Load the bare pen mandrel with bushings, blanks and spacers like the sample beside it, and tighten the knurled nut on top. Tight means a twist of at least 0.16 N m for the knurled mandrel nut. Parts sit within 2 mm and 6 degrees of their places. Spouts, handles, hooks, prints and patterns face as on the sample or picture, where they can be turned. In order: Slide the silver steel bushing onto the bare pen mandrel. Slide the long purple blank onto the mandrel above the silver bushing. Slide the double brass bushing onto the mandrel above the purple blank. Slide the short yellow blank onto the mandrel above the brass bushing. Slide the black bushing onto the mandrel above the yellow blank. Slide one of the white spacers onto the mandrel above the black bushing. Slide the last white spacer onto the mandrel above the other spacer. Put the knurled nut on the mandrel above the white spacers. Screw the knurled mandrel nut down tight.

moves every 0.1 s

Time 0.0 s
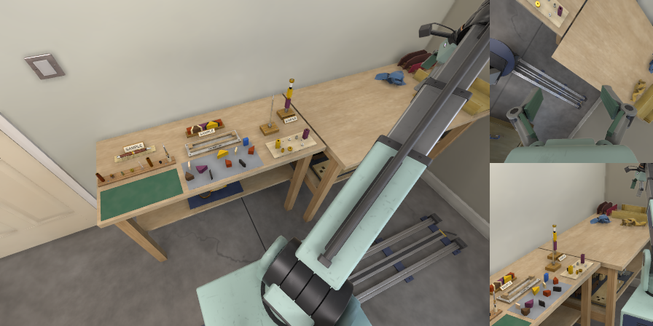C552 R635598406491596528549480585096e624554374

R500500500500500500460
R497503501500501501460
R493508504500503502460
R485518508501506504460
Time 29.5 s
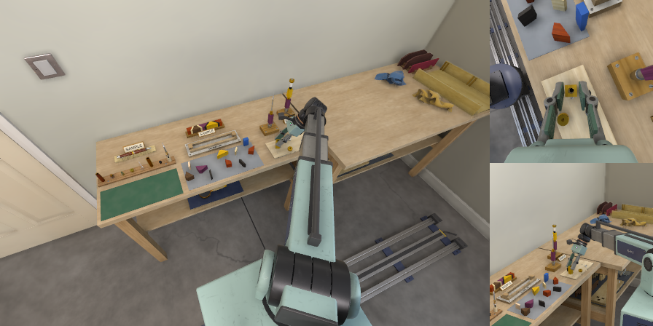C552 R540696433443582498497500600019e565646411

hold
hold
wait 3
R500494500
R500486501500501500500
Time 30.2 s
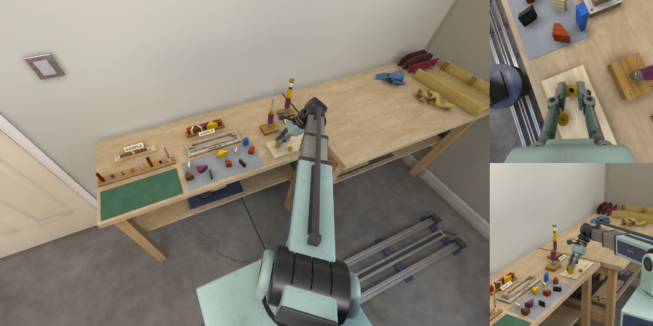C552 R540696433443582498496500600019e565645411

R499472504500505500500
R498462507500510500500
R496457511500516500500
R496457515500520500500
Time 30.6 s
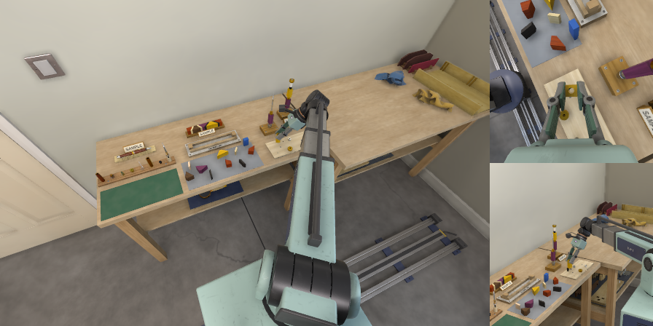C552 R539685435444583503506500600019e565636410

R495459517500523500500
R495460518501524500500
R495460518501525500500
R495460518501525500500
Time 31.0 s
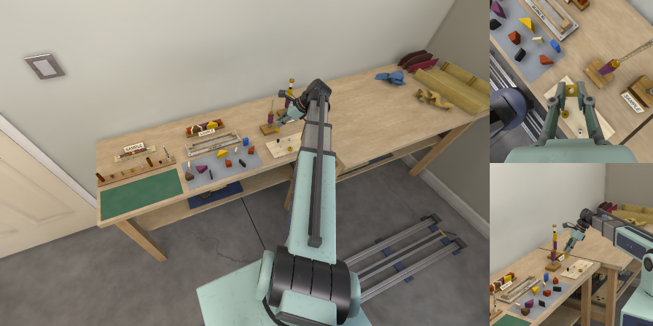C552 R538672441447583518532500595019e562625407

R495460518500525500500
R495461518500524500500
R495461518500524500500
R496460518501524501500
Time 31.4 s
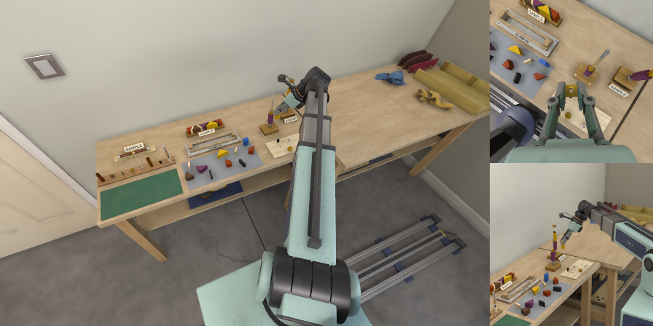C552 R536659447454583532557500582019e557613405

R496460518501524500500
R495461518500525500500
R495463519500525500500
R494466521500524500500
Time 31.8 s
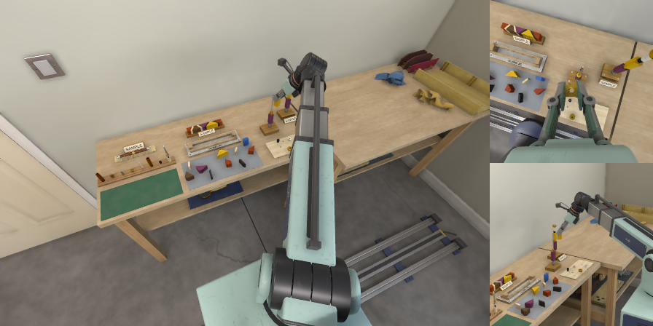C552 R535646453465583543577500563019e551603404

R493475525501523500500
R493485529501521500500
R493494526501517500500
R495499520500512500500
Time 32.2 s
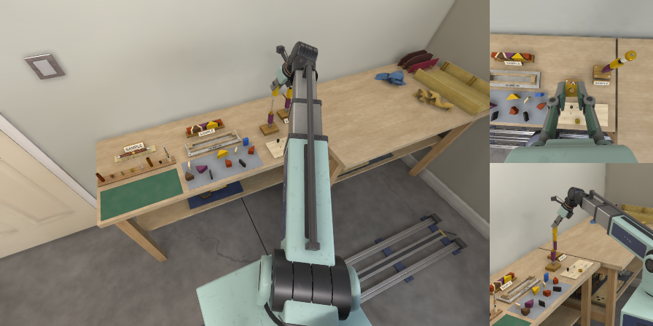C552 R533639461476583551590500543019e543597408

R496500512
hold
hold
hold
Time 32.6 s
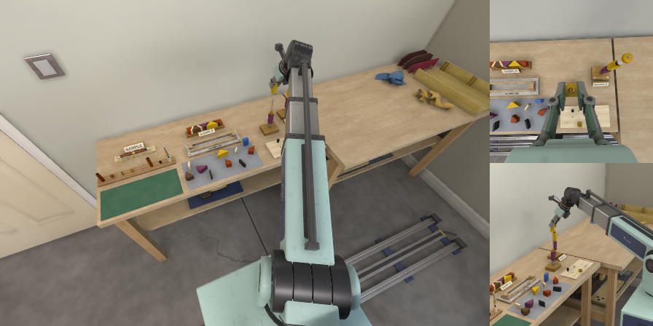C552 R532639464479583552593500538019e541597410

hold
R501503500501500501500
R501505500
R501508500
R500509500
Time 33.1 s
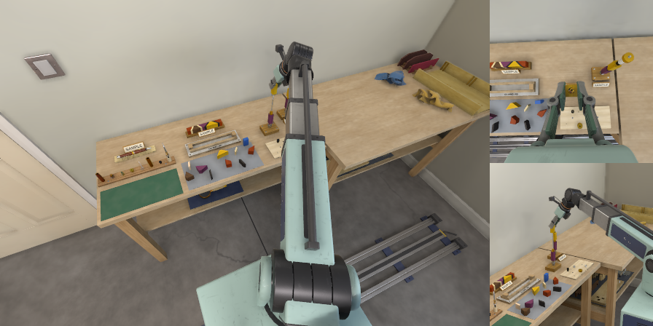C552 R532641465478582553593500538019e542598410

R500510500
R500511500
R500518500
R500527500
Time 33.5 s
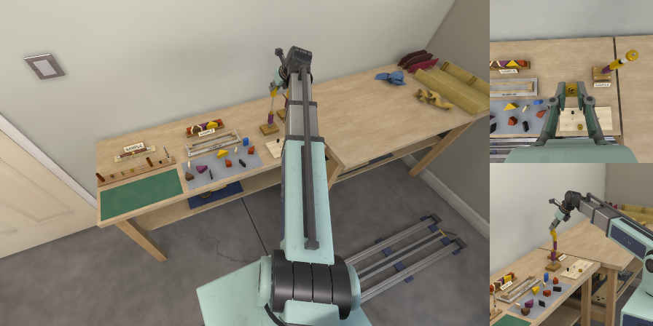C552 R532645465478582553593500538019e542602410

R500538500
R500543500
R500542500
R500537500
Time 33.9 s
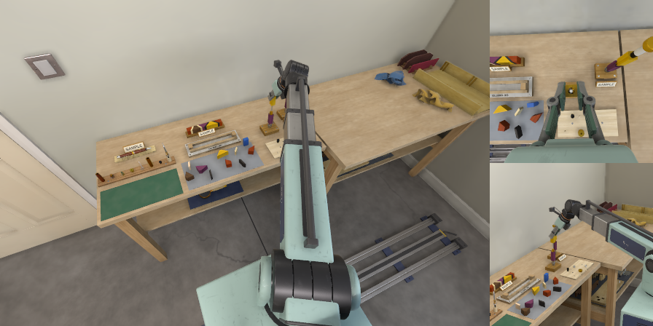C552 R532658465478582553593500538019e542613410

R500528499
R500521499
R500514500
R500511500
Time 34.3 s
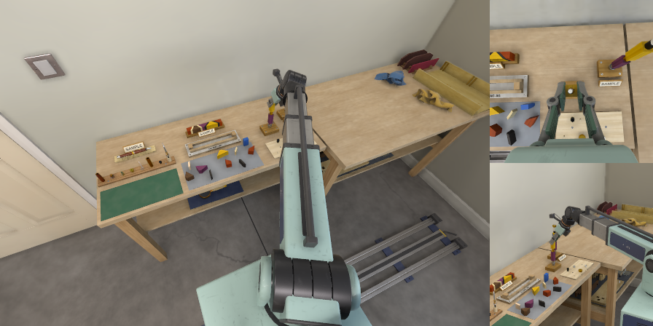C552 R532666464478582553593500538019e542620410

hold
hold
hold
hold
R500501500500500500510
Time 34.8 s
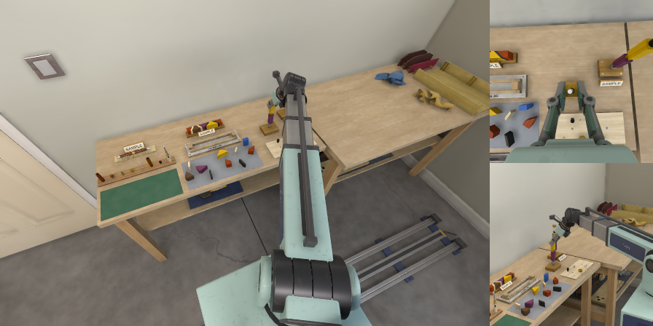C552 R532667465478582553593500538019e542621410

R500501500500500500509
hold
hold
hold
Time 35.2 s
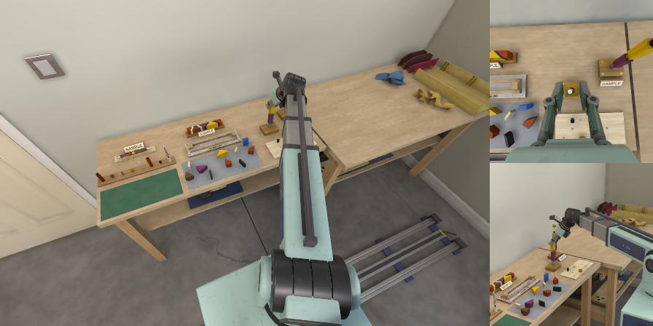C552 R532668464478582553593500538028e542621410

R502499496500499500500
R504499490
R509502479500498500500
R512508470500498500500
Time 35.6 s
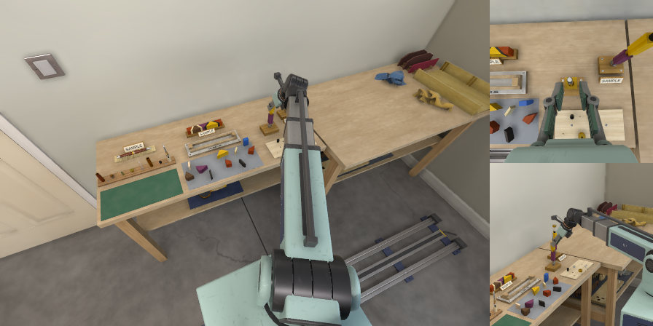C552 R534668461478582552592500539028e543621407

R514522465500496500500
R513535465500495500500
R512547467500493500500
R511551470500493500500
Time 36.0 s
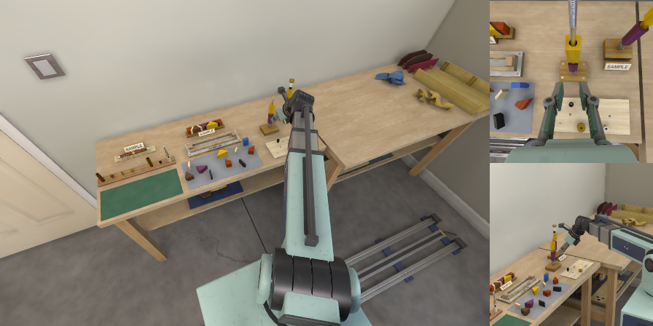C552 R538679449474582551589500545028e548629397

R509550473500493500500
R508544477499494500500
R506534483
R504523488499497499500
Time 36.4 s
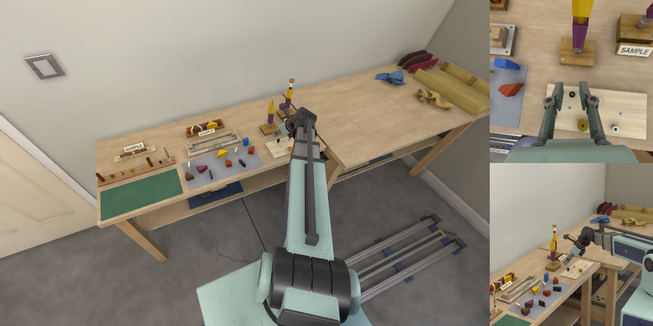C552 R540693442471582549587500550028e551642390

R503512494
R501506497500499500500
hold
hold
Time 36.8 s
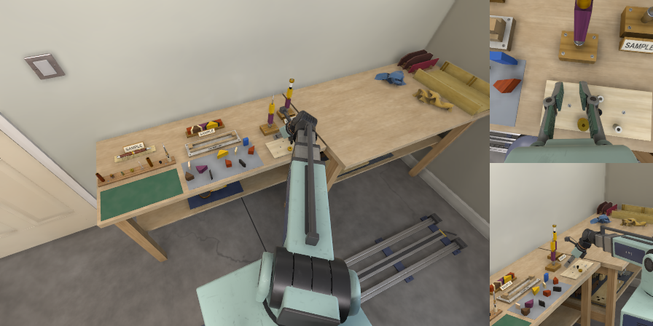C552 R540695441471582549586500551028e552644389

hold
R502500500500502500500
R506500499500505500500
R512500498500509500500
R517501497500513500500
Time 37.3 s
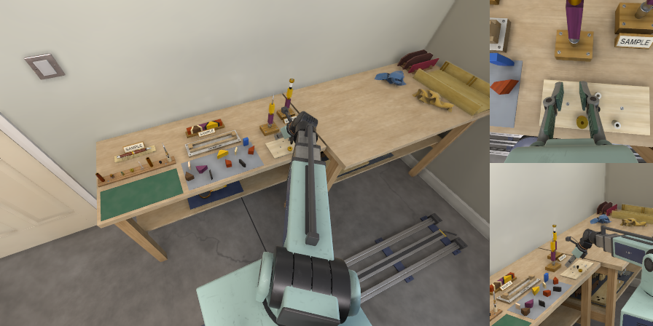C552 R543695441474582551589500546028e552644388

R522502497500517500500
R526502497500520499500
R527502496500522499500
R527503496500521499500
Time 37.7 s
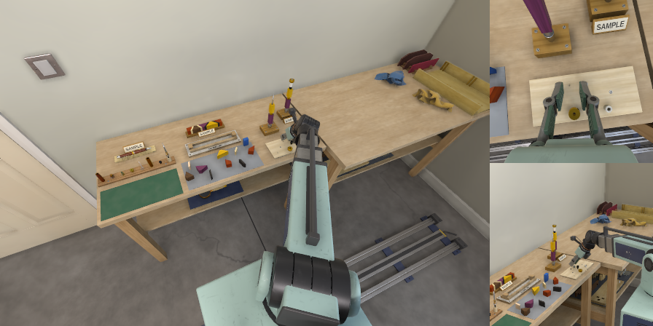C552 R551696439486582555597500525028e553645385

R524505496500519500500
R519508497500515500500
R512511498
R506512499
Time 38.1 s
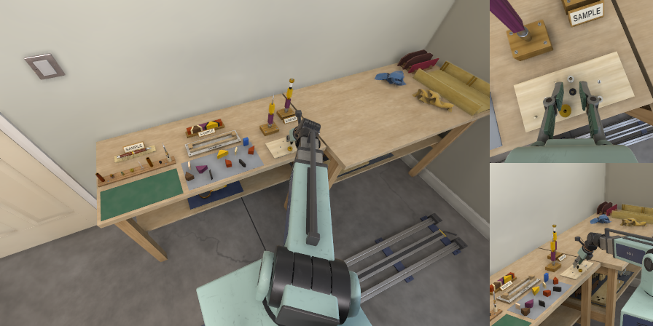C552 R557699438495582557600500509028e554646382

R502509500
hold
hold
R500500500500501500479
hold
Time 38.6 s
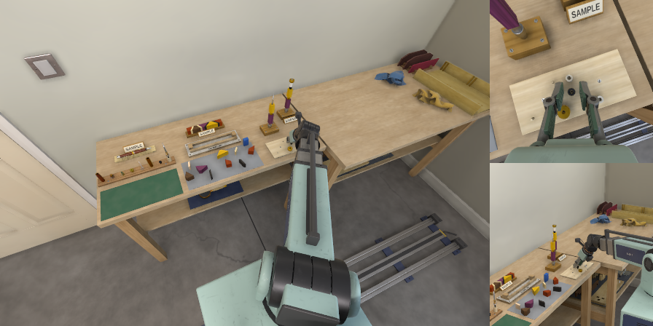C552 R557700438495582557600500509028e554648382

hold
hold
hold
hold
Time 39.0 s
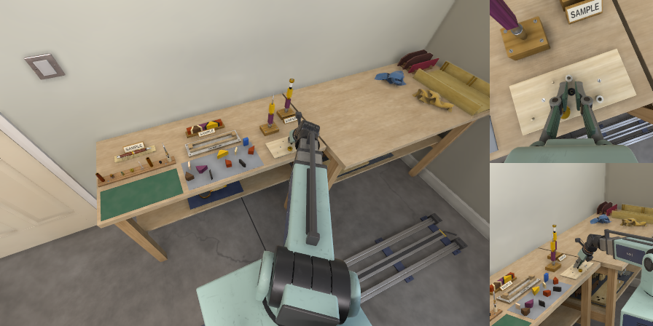C552 R557700438495582557600500508013e554648382

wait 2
R500494500
R499486500500499500500
R496472503500498500500
R492459508500497500500
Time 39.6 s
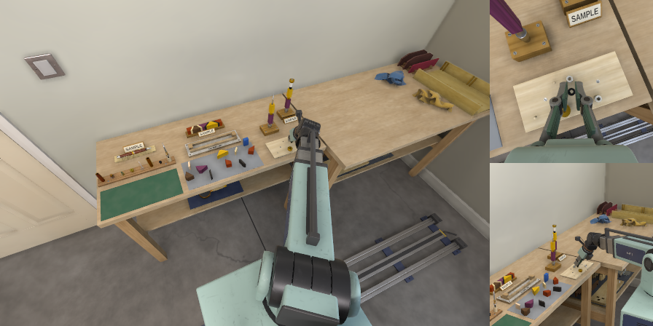C552 R557696439495582557600500509013e554645382

R486448514500496500500
R481442520500494500500
R478439523500493500500
R476439525500492500500
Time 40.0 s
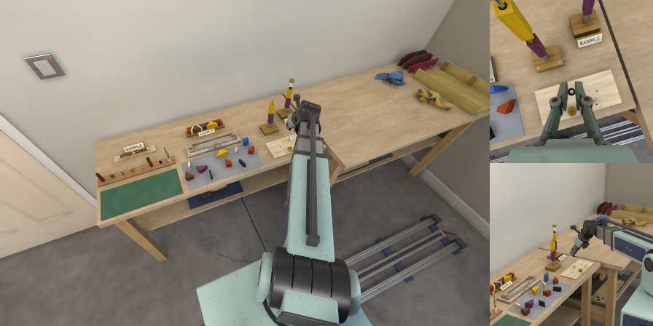C552 R552679444492583556599500515013e551630388

R476439525500492500500
R475439525501492500500
R475439525501493500500
R474441525500493501500
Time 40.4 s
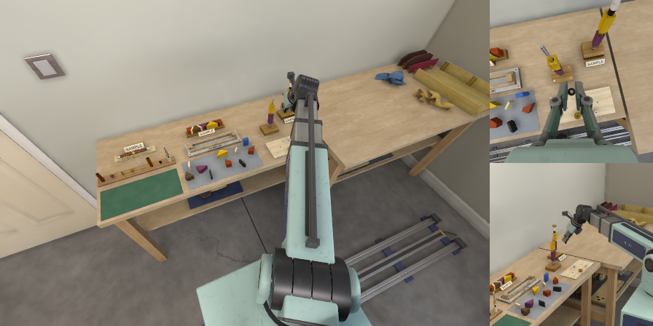C552 R544658452487582555597499523013e547613396

R472450528500493501500
R470463531500493501500
R473479528500494500500
R479490521
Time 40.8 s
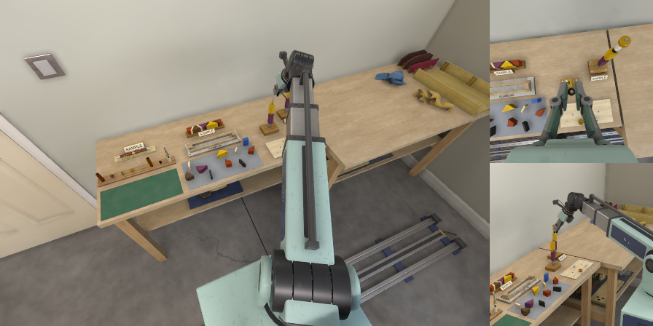C552 R534644462483582554595500530013e542601407

R488497512
hold
hold
hold
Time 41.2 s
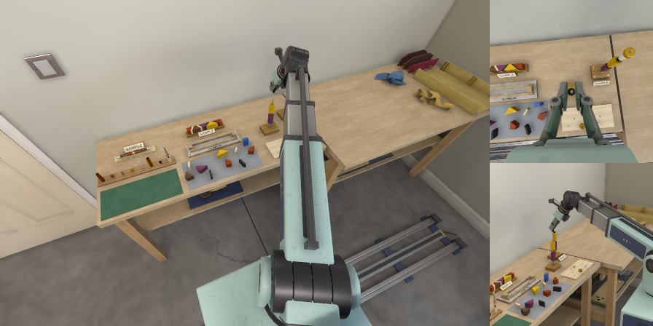C552 R531644465482582554595500532013e540601410

hold
R500503500
R500505501501500500500
R500507501
R500508500
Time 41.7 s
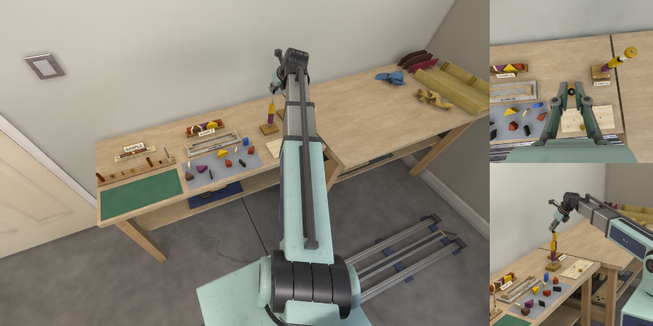C552 R531645465482582554595500532013e539602410

R500509500
R500511500
R500517500
R500524500
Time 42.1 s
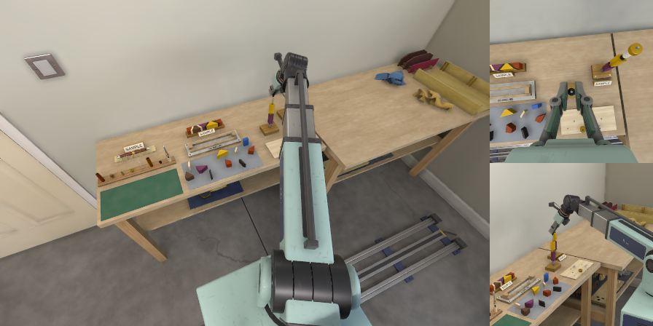C552 R532649465482582554595500532013e539605409

R500528500
R500528500
R500523500
R500518500
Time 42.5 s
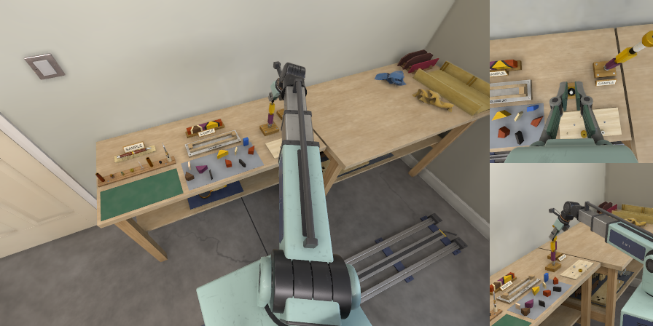C552 R532658465482582554595500532013e540613409

R500513500
R500510500
hold
R500503500
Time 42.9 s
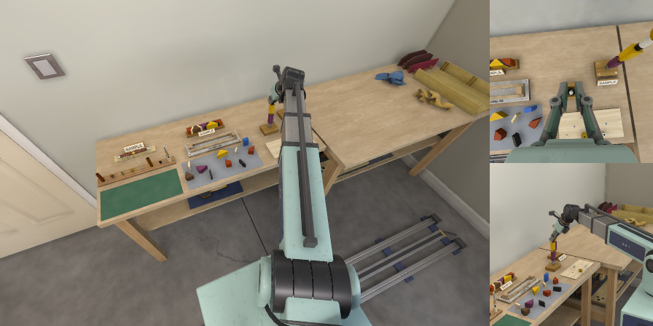C552 R532661465482582554595500532013e540616409

R500501500
hold
hold
R500500500500500500515
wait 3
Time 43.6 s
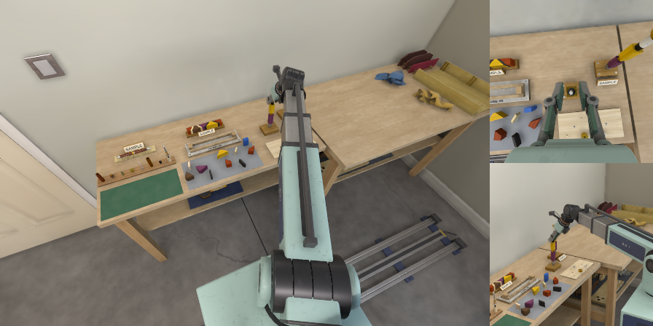C552 R532661465482582554595500532028e540616409

hold
hold
R501500497
R503500491
R509504480
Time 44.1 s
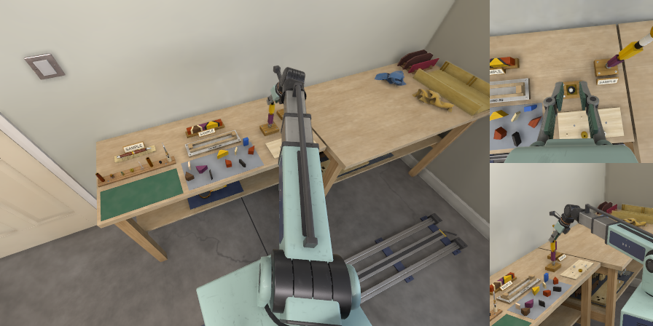C552 R532661464482582554595500532028e540616408

R517511469500501500500
R525524465
R531540469500502500500
R534552475500502500500
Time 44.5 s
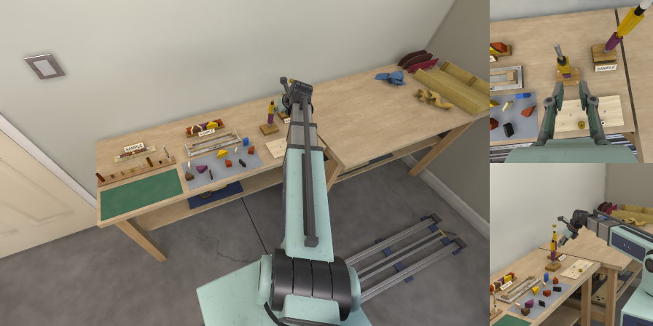C552 R540670453483582555595500531028e545622398

R535559480500502500500
R535559481500502500500
R533557482499502500500
R528548485499502500500
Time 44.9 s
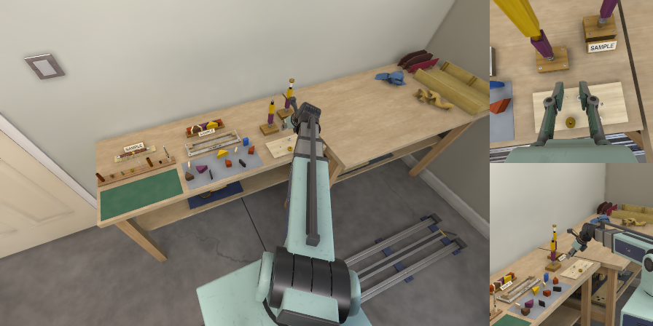C552 R551689447484582555596500528028e554638392

R520536489
R513522493
R506511496500501500500
hold
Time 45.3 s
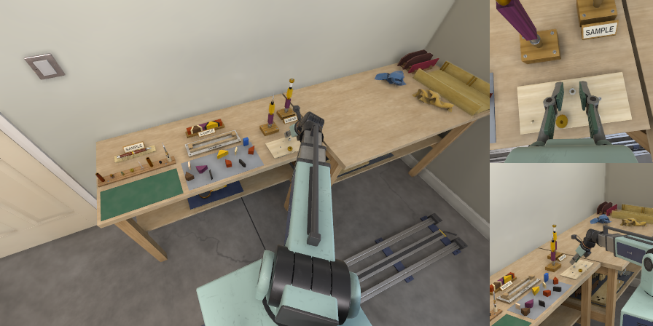C552 R555697445484582555596500527028e558646389

R501501500
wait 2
R501503500
R501507500
R501511500
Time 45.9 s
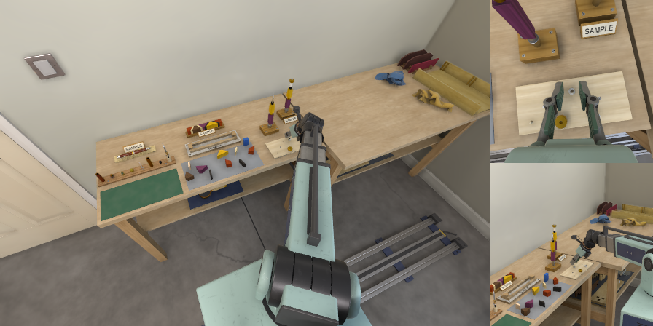C552 R556698445484582555596500527028e558646389

R501514500
R500513500
R500511500
hold
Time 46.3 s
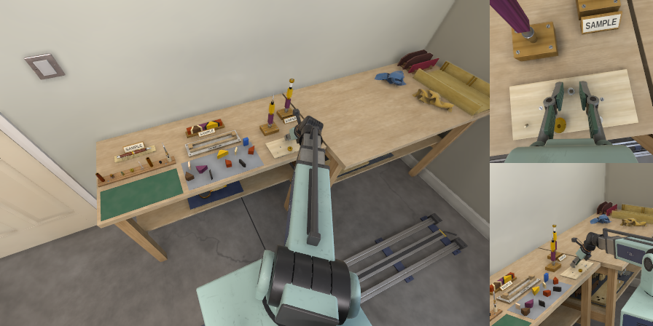C552 R556702445484582555596500527028e558650390

hold
R500501500
R500501500500500499480
hold
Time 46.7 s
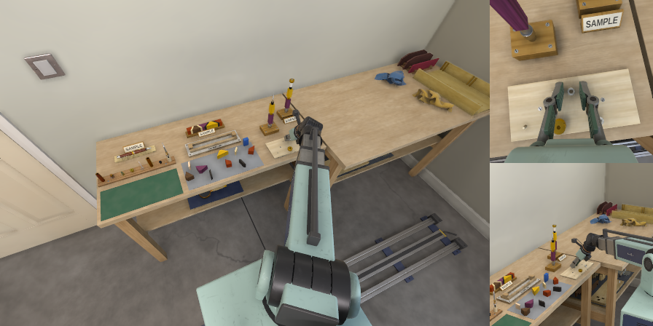C552 R556703445485582555596500527026e558651390

hold
R500500500
hold
hold
R500494500
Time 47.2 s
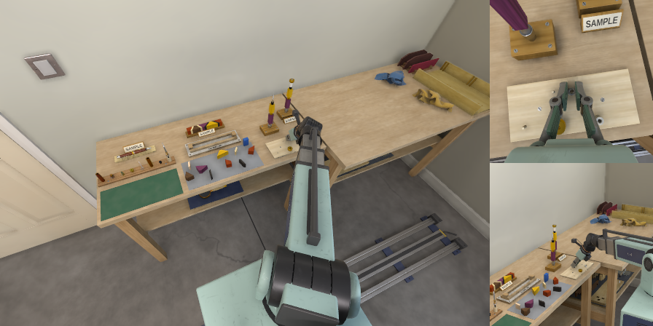C552 R556703445485582555596499527013e558651390

R500487501
R497473502
R494460505500499501500
R488448510
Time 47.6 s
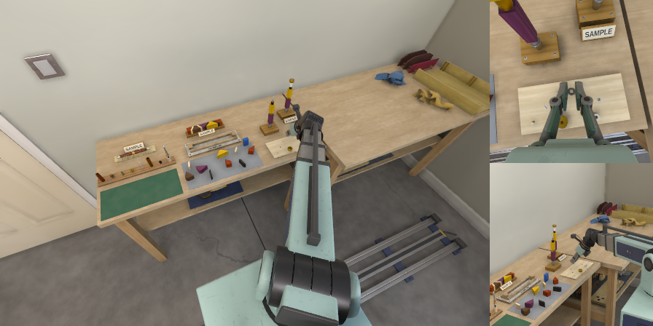C552 R555693446485582555596500527013e558645390

R483442514500498500500
R479439517
R478438518500498500500
R478437518
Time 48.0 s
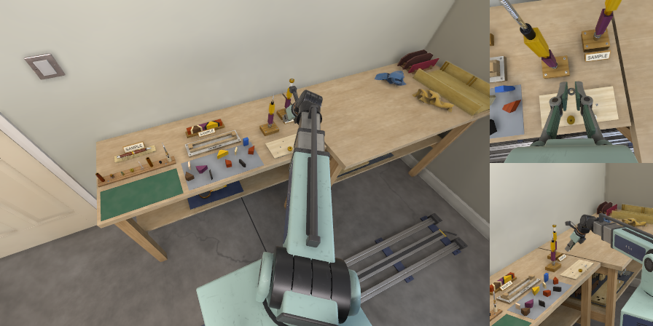C552 R548673451484582554596500529013e553628395

R477437518
R477438519501498500500
R476440520
R473451523500498500500
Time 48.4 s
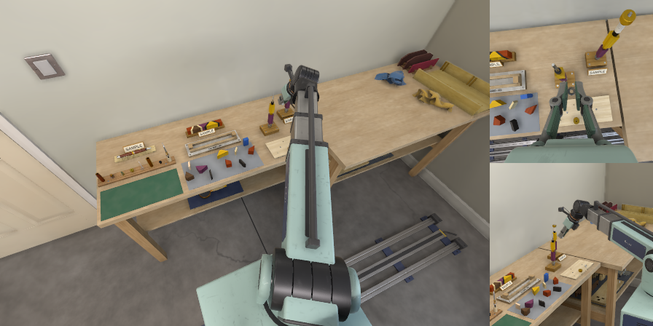C552 R541653457483582555595499531013e548611401

R470463525
R472479522
R479491517
R487497510
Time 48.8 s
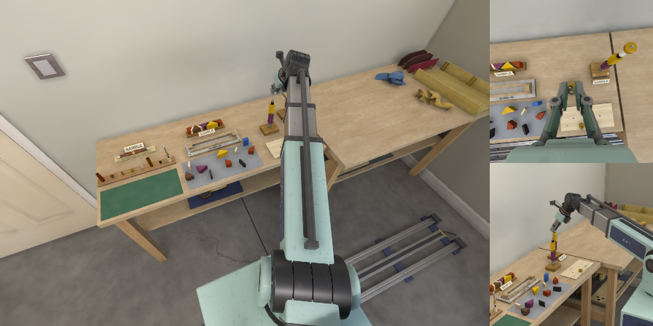C552 R532646464483582554595499532013e541603408

hold
hold
hold
hold
R500503500501499501500
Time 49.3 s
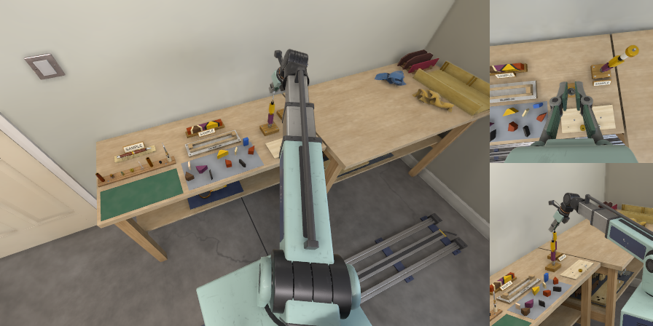C552 R531646465482582554595500532013e539603409

R501505500
R501507500
R501508500
R500511500
